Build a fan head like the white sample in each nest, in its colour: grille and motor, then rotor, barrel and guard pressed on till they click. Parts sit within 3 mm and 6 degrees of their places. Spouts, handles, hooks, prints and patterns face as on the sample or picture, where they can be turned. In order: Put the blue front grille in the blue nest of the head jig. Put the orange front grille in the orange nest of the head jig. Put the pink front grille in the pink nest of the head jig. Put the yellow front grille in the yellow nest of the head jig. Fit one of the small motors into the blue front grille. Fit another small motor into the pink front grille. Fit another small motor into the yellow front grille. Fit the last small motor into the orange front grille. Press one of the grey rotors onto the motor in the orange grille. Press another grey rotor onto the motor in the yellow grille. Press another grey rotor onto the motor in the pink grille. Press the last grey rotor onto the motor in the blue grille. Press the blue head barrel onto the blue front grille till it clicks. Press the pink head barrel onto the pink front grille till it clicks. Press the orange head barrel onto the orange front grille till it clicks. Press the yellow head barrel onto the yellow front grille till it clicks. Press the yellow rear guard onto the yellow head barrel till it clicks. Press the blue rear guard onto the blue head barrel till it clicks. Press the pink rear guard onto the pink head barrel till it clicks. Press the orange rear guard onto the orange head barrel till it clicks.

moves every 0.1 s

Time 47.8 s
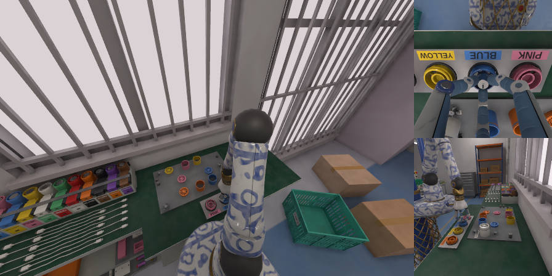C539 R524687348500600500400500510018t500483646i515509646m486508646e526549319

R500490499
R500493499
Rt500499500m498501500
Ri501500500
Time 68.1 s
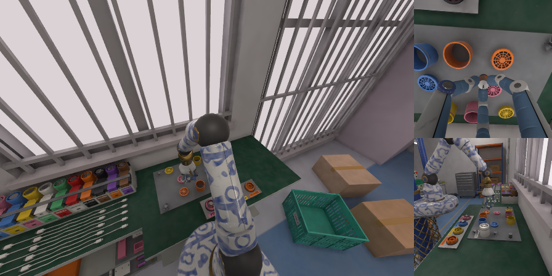C539 R473676369499600500400499504014t500485646i514508646m487508646e501555323

R551500491
R551501491500501499500
R551501492500501499500
R551501492
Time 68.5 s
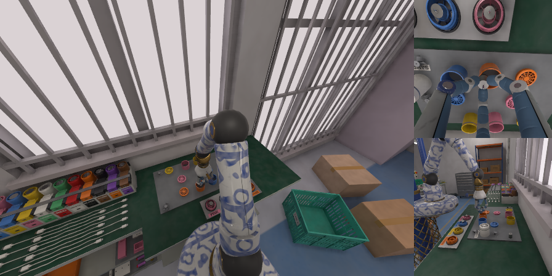C539 R496677366500600500400500506014t500485646i514508646m487508646e512550320

R552500492500501500500
R552501491
R551501492500501499500
R551501492499502499500
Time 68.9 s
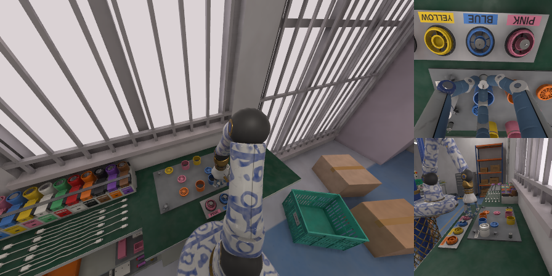C539 R518677362500600500400500507014t500485646i514508646m487508646e523548317

R551501491
R550502491500501500500
R546504492
R540506494500501499500
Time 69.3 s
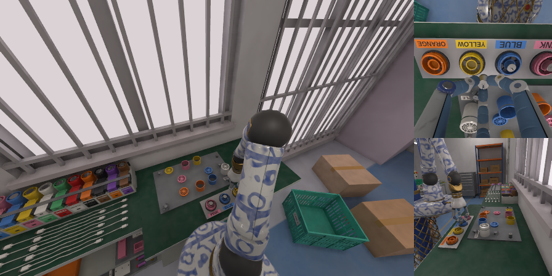C539 R538679359499600500400499509014t500485646i514508646m487508646e534548315

R527509496
R515510497
R506506499
R502501500500501500500
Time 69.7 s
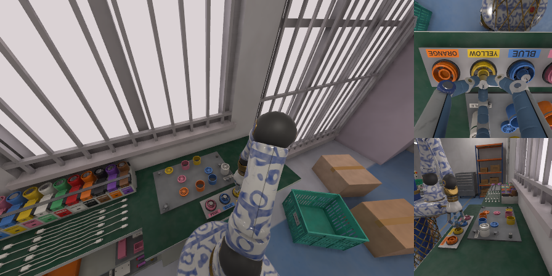C539 R544682358500600500400500509014t500485646i514508646m487508646e538550316

R500500500
hold
Rt500508496i490494495m510493494
R500504500
R500508500
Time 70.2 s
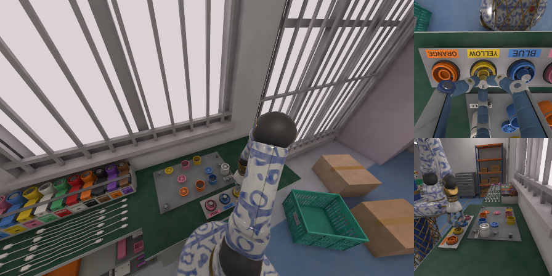C539 R544683358500600500400500510014t500485646i514508646m487507646e539550317

R500509500
R500508500
R499507500
R499506500
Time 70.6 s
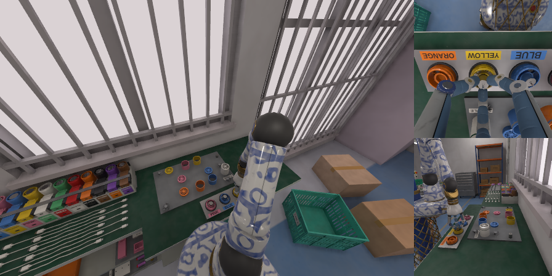C539 R544686358500600500400500510014t500485646i514508646m487507646e539552320

R500505500
R500505500
R500504500
hold
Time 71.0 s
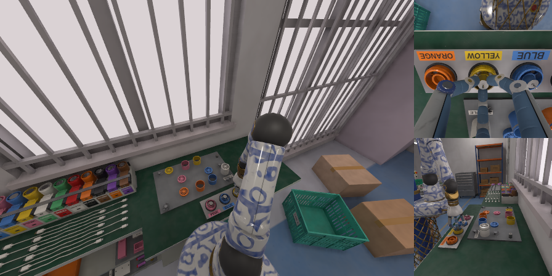C539 R544688358500600500400500510014t500485646i514508646m487507646e539553321

hold
R500501500t500506497i493495497m507495497
R500499500t500502499i498498499m503498499
Rt500499500i501500500m499500500
R500498500t500499500i501501500m499501500
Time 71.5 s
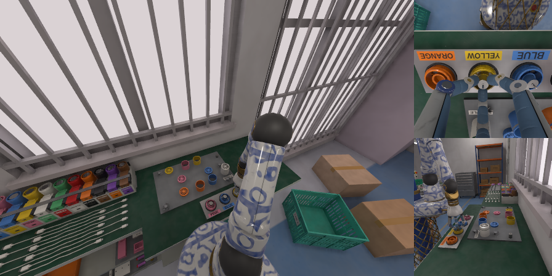C539 R544688358500600500400500510017t500483646i515508646m486508646e539553321

R500494499t500499500i501501500m499501500
R499490499
R499493499
Rt500499500m499501500
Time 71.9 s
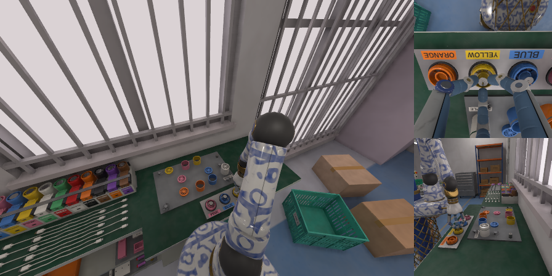C539 R544685357500600500400500510019t500482646i516509646m485508647e539551318

hold
Rt500498500i501501500m498501500
R500499500t500502500i498499500m503499500
Rt500501499i498499499m502499499
R500500500t500505498i494497497m506496497
Rt500503500i497499500m502499500
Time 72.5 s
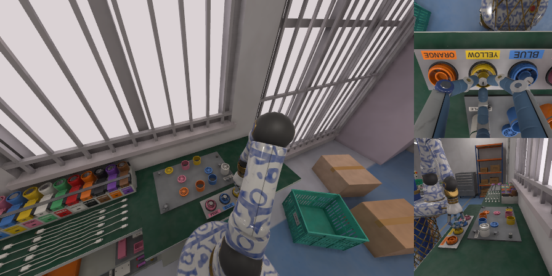C539 R544685357500600500400500510015t500483646i514508645m487508646e539551318

Rt500501500i498499499m502499499
Rt500503499i496498498m505497498
Rt500499501i502501501m498501501
Rt500501500i499499500m502499500
Rt500499501i503501502m498501502
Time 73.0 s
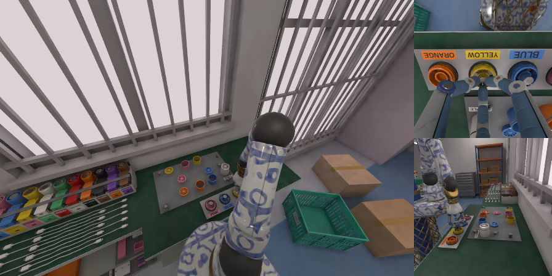C539 R544685357500600500400500510011t500486646i512507645m489506646e539551318

Rt500501500i500500501m501500500
Rt500504498i496498498m505497498
R500501500t500500501i500501500m501500500
R500503500t500502499i496498498m504498498
R500506500t500498501i501501501m498501501
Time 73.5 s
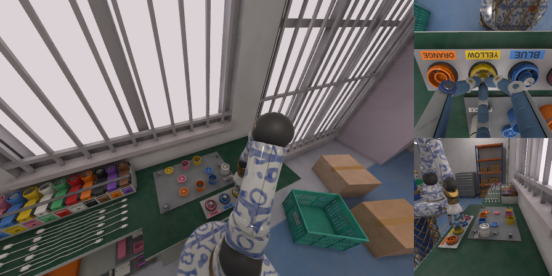C539 R544686358500600500400500510006t500487646i510506645m492505644e539552319

R500509500t500499501i502501502m496502502
R501509500i502501501m495502503
R501507500t500503499i498498499m500500501
Rt500505498i496497498m502499500
hold
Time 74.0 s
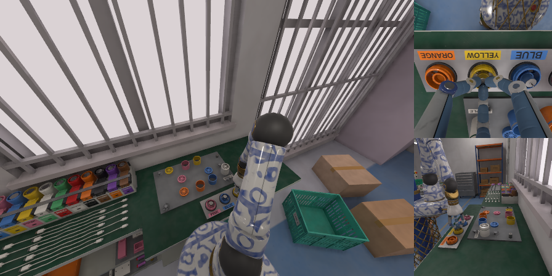C539 R544687358500600500400500510005t500488645i511506644m494504643e540553320

Rt500504498i495497498m502498500
Rt500503498i494496497m503498499
Rt500502499
R501503499t500498500i498499499m499500501
R501500499t500492501i504503501m491505503
R500498500t500487502i509505502m487508504
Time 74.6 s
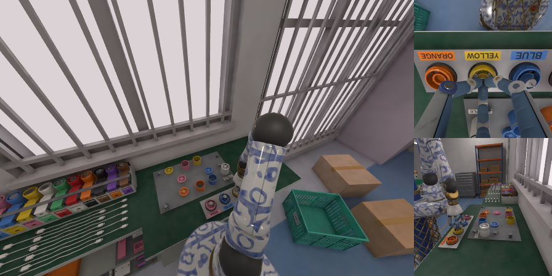C539 R544687357500600500400500510005t500488644i510506644m493504643e539552320

R500496500t500488502i510506502m486508504
R500492501m487508503
R499487503m495503501
R496480511
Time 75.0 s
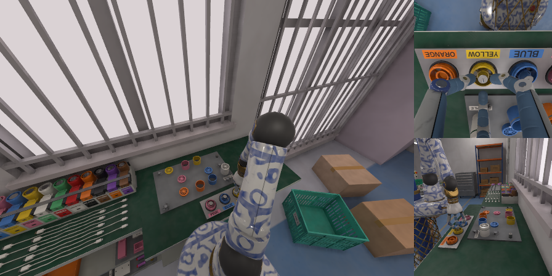C539 R544683358500600500400500510031t500477646i520512646m478513647e539551318

R493476521m501499500
R489478532
R485483540
R483490545
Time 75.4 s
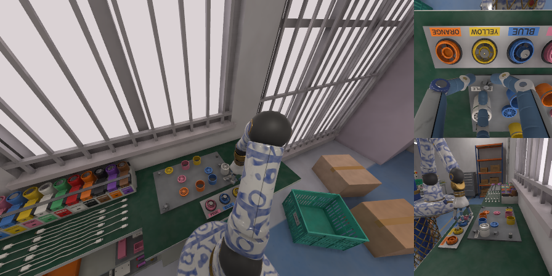C539 R539674371500600500400500510031t500476646i520512646m479512647e535550318

R483495546e489516523
R484498546
R483500546
R483502546
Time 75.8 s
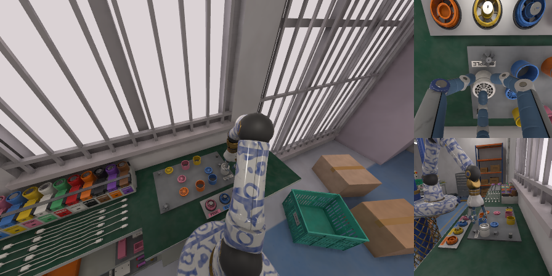C539 R532672390500600499400500510031t500476646i520512646m479512647e531558329

R484503546
R484503546
R483504546
R483506546
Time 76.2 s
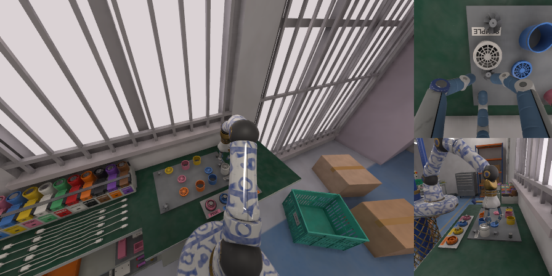C539 R525674410500600499400500510031t500476646i520512646m479512647e528571340

R484508545
R486511541
R489514534
R493515522
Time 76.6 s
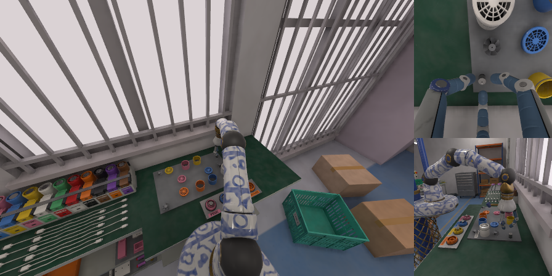C539 R518678428500600499400500510031t500476646i520512646m479512647e523592351

R496513511
R499508504
hold
hold
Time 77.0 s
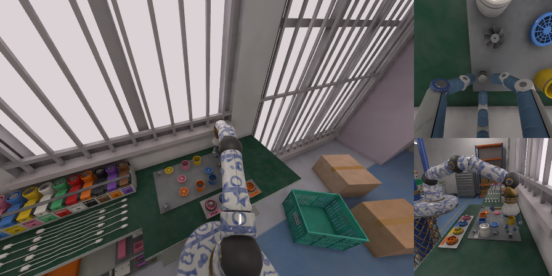C539 R517682431500600500400500510031t500476646i520512646m479512647e522598353

R500499500
hold
hold
R499506503
